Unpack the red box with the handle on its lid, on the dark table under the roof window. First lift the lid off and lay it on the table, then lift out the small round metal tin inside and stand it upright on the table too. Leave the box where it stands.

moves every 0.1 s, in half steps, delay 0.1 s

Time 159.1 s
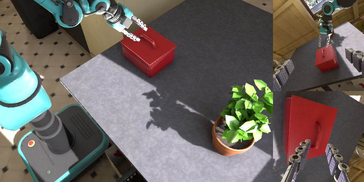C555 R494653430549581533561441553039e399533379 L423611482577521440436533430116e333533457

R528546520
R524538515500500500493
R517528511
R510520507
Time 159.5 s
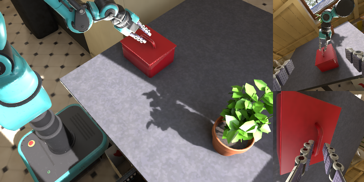C555 R500662434549581534561441553024e410537385 L423612482577521440436533430116e333533457

R507512504
R503506503
hold
hold
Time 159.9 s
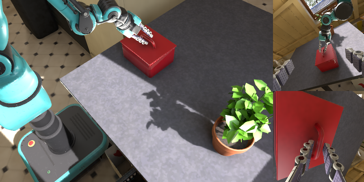C555 R501665435549581534561441553024e415539387 L423611482577521440436533430116e333533457

hold
R499496499500500500476
hold
hold
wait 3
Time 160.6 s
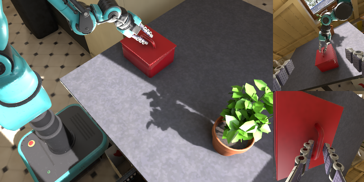C555 R501665435549581533561441553024e415539387 L423611482577521439436533430116e333533457

hold
hold
R499490499
R499480499
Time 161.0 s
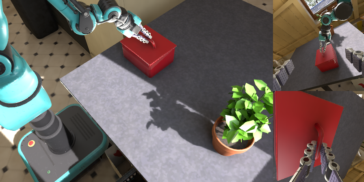C555 R501664435549581533561441553010e415539387 L423611482577521439436533430116e333533457

R499466499
R496454499
R496452499
R499458499
